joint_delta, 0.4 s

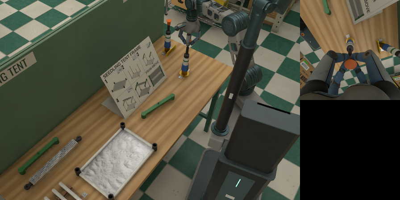R joints -50 -9 25 80 0 75 48, 391 494 262, 0 0 -100, 98 18 0, 15, tips 0 -15 156, 17 0 156, 0 19 157, -17 0 156. Torso joints 588. Base. Camera -911 156 1336, 58 26 -77, 41 -91 0

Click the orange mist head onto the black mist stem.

R500496501524501474503485t500520488i471500481m500469480r529500481 B500500500
